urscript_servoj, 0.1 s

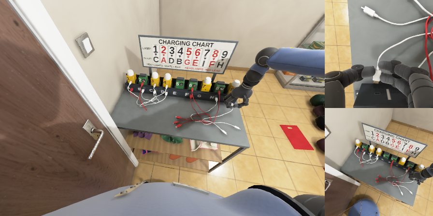R joints 100 63 -115 107 -73 0 53, 675 -468 53, -1 2 -100, 17 99 2, 6, tips 0 -19 158, 15 7 161, -15 13 161. Torso joints 700. Base. Camera 131 -6 709, 62 2 -79, 3 -100 -1
servoj([1.7408, 1.1053, -2.0033, 1.8745, -1.2730, 0.0079, 0.9189])
rq_move(244)
set_thumb([0.000, -0.019, 0.158])
set_index([0.015, 0.007, 0.161])
set_middle([-0.015, 0.013, 0.161])
set_torso([0.700])
set_base([0.000, 0.000, 0.0000])

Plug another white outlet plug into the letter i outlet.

servoj([1.7568, 1.0706, -2.0383, 1.8215, -1.2477, 0.0195, 0.8211])
rq_move(255)
set_thumb([0.000, -0.004, 0.149])
set_index([0.015, -0.006, 0.153])
set_middle([-0.015, -0.002, 0.152])
set_torso([0.694])
set_base([0.000, 0.000, 0.0003])
